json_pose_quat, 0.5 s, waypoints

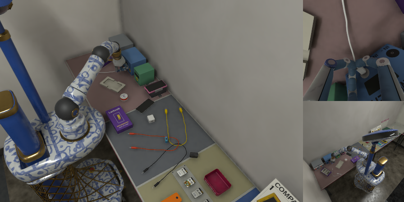R 546 448 31, 19 15 -97, 90 36 24, 0, tips 0 2 131, 8 8 131, -9 1 131. Base. Camera 18 -869 1180, 35 59 -73, 86 -51 0
{"arm": {"position": [0.546, 0.448, 0.031], "rotation": [0.038, 0.554, 0.823, 0.118], "gripper": 0.000, "thumb": [0.000, 0.002, 0.131], "index": [0.008, 0.008, 0.131], "middle": [-0.009, 0.001, 0.131]}, "base": [0.000, 0.000, 0.000]}

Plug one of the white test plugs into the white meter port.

{"arm": {"position": [0.567, 0.447, 0.033], "rotation": [0.106, 0.584, 0.790, 0.152], "gripper": 0.017, "thumb": [0.000, 0.019, 0.114], "index": [-0.014, -0.008, 0.108], "middle": [0.013, -0.008, 0.108]}}
